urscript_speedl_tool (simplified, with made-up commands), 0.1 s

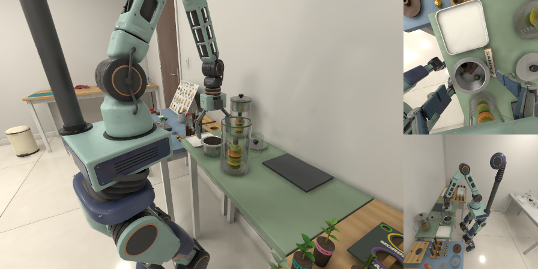R 44 327 744, 0 100 0, 90 -1 44, 131. Base. Camera 1205, -1 40 92, 100 3 0

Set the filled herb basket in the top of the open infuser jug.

speedl(in_tool([0.000, 0.000, 0.090, 0.00, 0.00, 0.00]), a=5)
rq_move(13)
set_base([0.000, 0.000, 0.00])
